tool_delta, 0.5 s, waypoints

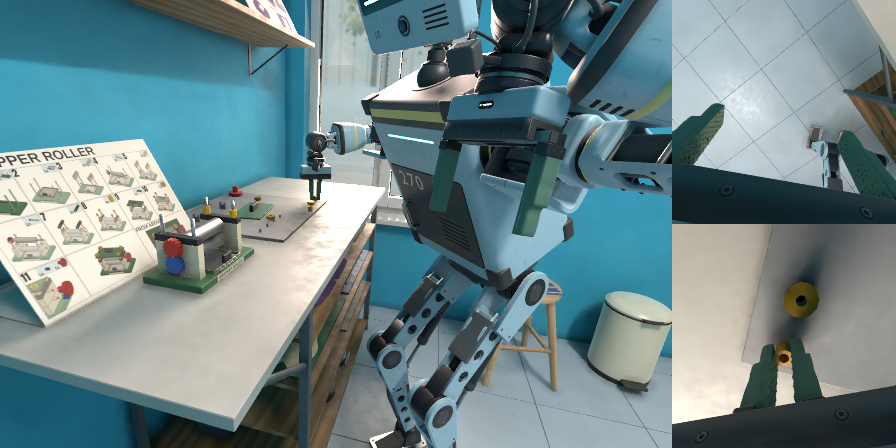R -67 340 1332, 0 100 1, -96 0 -28, 14. L 157 103 371, -14 98 -15, -41 8 91, 110. Base. Camera 370, 1 32 95, 100 -4 0

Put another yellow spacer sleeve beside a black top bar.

R535521430499500501486 L500499500499499501500 B500500500
